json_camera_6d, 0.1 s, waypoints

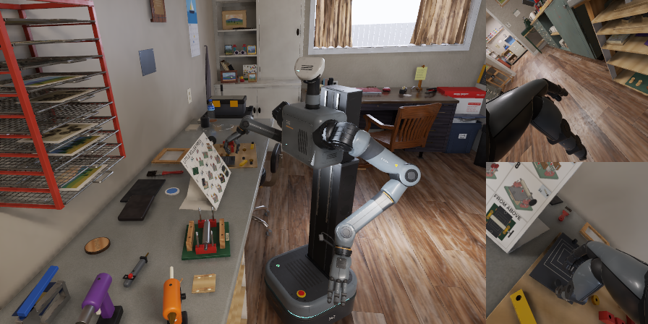R -68 -67 1956, 4 91 41, -100 4 1, 34, tips 17 21 124, 26 72 125, 6 72 125, -15 72 121. L 351 488 1168, 4 91 41, 33 -40 85, 96, tips 17 13 122, 29 -106 123, 6 -107 125, -18 -107 121. Base. Camera 1568, -4 -91 -41
{"right": {"position": [-0.068, -0.067, 1.956], "rotation": [0.006, 0.406, -0.914, -0.999, 0.035, 0.009], "gripper": 0.034, "thumb": [0.017, 0.021, 0.124], "index": [0.026, 0.072, 0.125], "middle": [0.006, 0.072, 0.125], "ring": [-0.015, 0.072, 0.121]}, "left": {"position": [0.351, 0.488, 1.168], "rotation": [-0.942, -0.107, 0.319, 0.334, -0.400, 0.854], "gripper": 0.096, "thumb": [0.017, 0.013, 0.122], "index": [0.029, -0.106, 0.123], "middle": [0.006, -0.107, 0.125], "ring": [-0.018, -0.107, 0.121]}, "base": [0.000, 0.000, 0.000]}

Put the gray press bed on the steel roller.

{"right": {"position": [-0.066, -0.040, 1.968], "rotation": [0.006, 0.406, -0.914, -0.999, 0.035, 0.009], "gripper": 0.035, "thumb": [0.017, 0.021, 0.124], "index": [0.025, 0.071, 0.125], "middle": [0.006, 0.072, 0.125], "ring": [-0.015, 0.072, 0.121]}, "left": {"position": [0.351, 0.489, 1.168], "rotation": [-0.942, -0.107, 0.319, 0.334, -0.399, 0.854], "gripper": 0.096, "thumb": [0.017, 0.013, 0.122], "index": [0.029, -0.106, 0.123], "middle": [0.006, -0.107, 0.125], "ring": [-0.018, -0.107, 0.121]}, "base": [0.000, 0.000, 0.000]}
